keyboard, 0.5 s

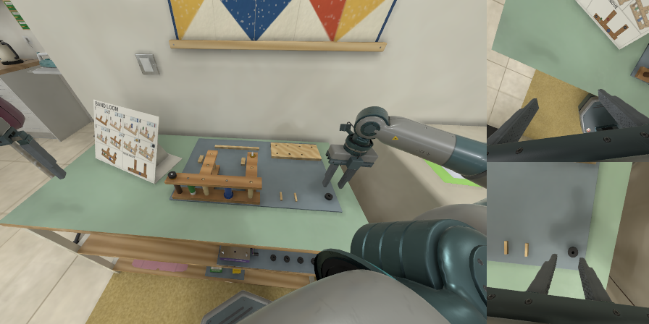R 340 482 390, -1 100 0, 99 1 -12, 46. L -569 332 272, 0 100 0, 88 0 47, 128. Base. Head -28 43. Camera 584, 0 69 73, 100 0 0

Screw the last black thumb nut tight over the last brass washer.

R> d4 f36
